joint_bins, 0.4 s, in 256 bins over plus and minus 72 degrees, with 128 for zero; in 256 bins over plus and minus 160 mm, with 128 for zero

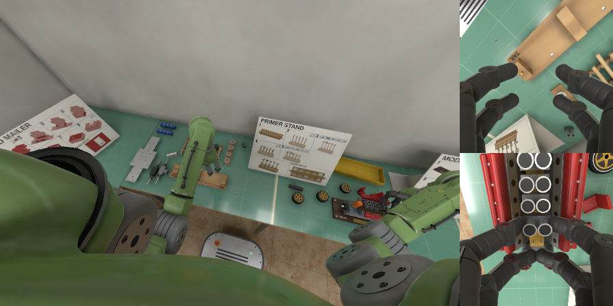R joints 48 23 21 62 131 133 83, 424 -578 148, 0 0 -100, 100 1 0, 19, tips 18 -16 147, 18 19 147, -18 5 143, -18 -7 143. L joints -1 -38 73 77 60 -147 -74, 402 188 191, 0 0 -100, 71 71 0, 37, tips 18 26 146, 18 -27 147, -18 -27 147, -18 27 146. Torso joints 824. Base. Camera 99 15 855, 50 13 -85, 26 -97 0

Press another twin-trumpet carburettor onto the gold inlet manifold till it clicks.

128 128 128 128 128 128 128 8 128 128 128 128 128 128 128 128 128 128 128 128 128 128 128 128 128 128 128 75 128 128 128 128 128 128 128 128 128 128 128 128 128 128 128 128
